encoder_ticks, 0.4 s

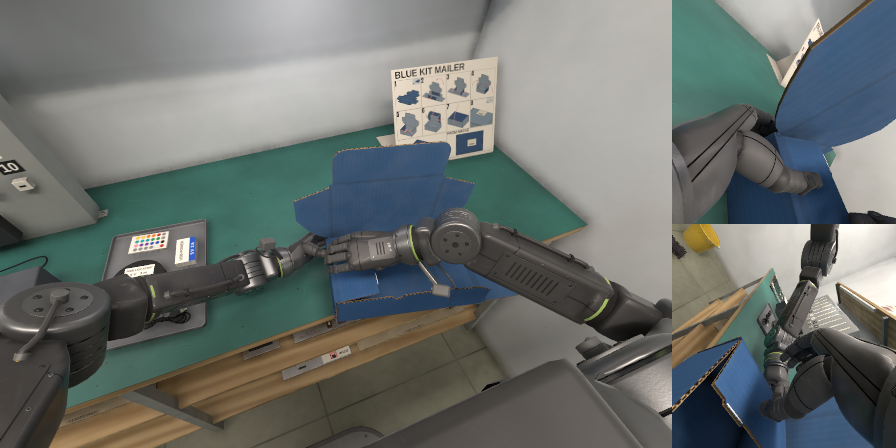R joints -3 58 -16 131 79 -42 -59, 399 -151 918, 46 24 -86, 7 95 31, 53, tips 13 7 104, 18 72 105, 3 72 105, -11 73 102, -23 74 91. L joints 66 8 -117 63 48 33 127, 479 -170 868, -45 -89 2, -86 44 25, 54, tips 27 -3 104, 18 -69 105, 3 -69 106, -10 -80 102, -22 -74 92. Torso joints 734. Base. Head -20 50. Camera 125 -27 1399, 60 -22 -77, -34 -94 0
2017,2705,1867,3538,2952,1565,1380,53,13,7,104,18,72,105,3,72,105,-11,73,102,-23,74,91,2803,2138,712,2767,2597,2419,3495,54,27,-3,104,18,-69,105,3,-69,106,-10,-80,102,-22,-74,92,734,0,0,2048,1821,2617

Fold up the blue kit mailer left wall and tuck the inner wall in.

2049,2655,1790,3494,2868,1552,1341,52,12,7,104,18,72,105,3,72,105,-11,73,102,-23,74,91,2794,2133,711,2751,2594,2430,3493,49,12,-6,104,17,-68,105,3,-67,106,-10,-78,102,-23,-76,91,733,0,0,2048,1822,2617
